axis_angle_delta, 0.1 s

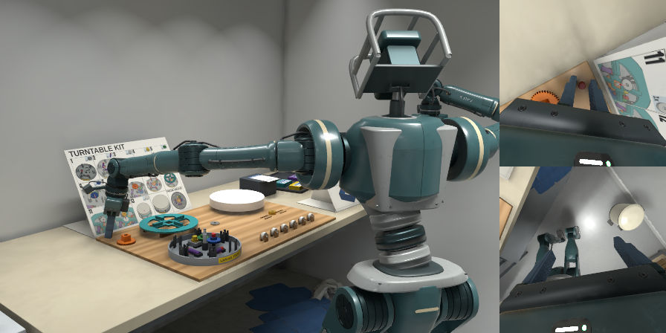R 306 -293 263, -1 0 -100, 0 -100 0, 110. L 399 751 24, 1 21 -98, 100 -7 0, 24. Base. Camera -1096 687 531, 95 -25 -20, -25 -97 1

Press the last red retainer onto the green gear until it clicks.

left position: 0.0 0.0 0.0; gripper: 0.0
base: 0.0 0.0 0.0
